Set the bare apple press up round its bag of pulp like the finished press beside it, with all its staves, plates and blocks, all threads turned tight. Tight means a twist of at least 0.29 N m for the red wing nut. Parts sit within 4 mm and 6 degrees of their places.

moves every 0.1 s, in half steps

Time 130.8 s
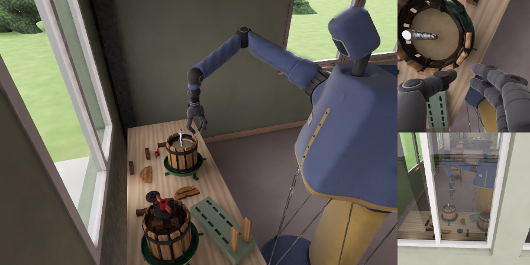C532 R491688550502600502585497553024t500476676i515523678m485523678e566563614

R546510392499498498500
R546510392
R544510393e456506466
R544510390498498501500e454502460
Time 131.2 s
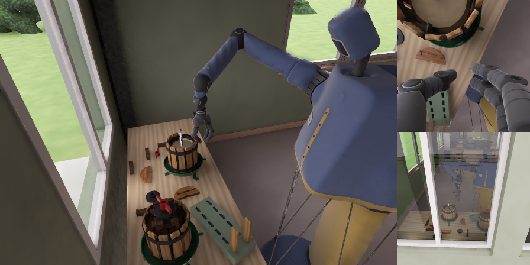C532 R500690529503600502585497553024t500476676i515523678m485523678e557563607

R543510391e451504457
R544510390e448508452
R544510393e447508447
R544510393e446510443
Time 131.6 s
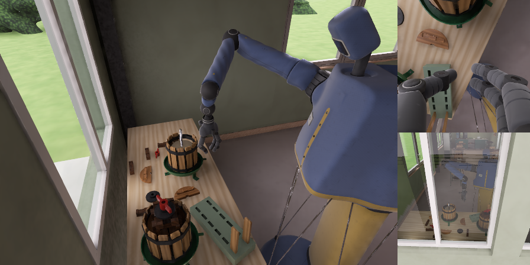C532 R508693507502600502584497554024t500476676i515523678m485523678e546563595

R544510393497498500500e446510436
R544508393
R543508391498498501500
R544510393
